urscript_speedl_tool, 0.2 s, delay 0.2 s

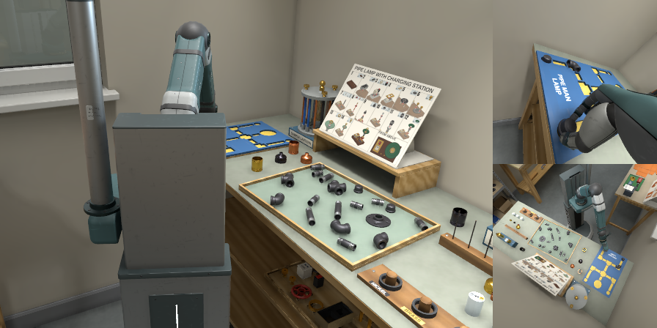R -138 703 1685, -14 99 3, 28 1 96, 14, tips 15 25 124, 15 65 125, 7 44 64. Base. Camera 743, 1 41 91, 100 -3 0

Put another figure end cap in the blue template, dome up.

speedl(in_tool([-0.010, 0.000, 0.001, 0.00, 0.00, 0.00]), a=5)
rq_move(255)
set_thumb([0.000, 0.000, 0.000])
set_index([0.000, 0.000, 0.000])
set_middle([0.000, 0.000, 0.000])
set_base([0.000, 0.000, 0.00])
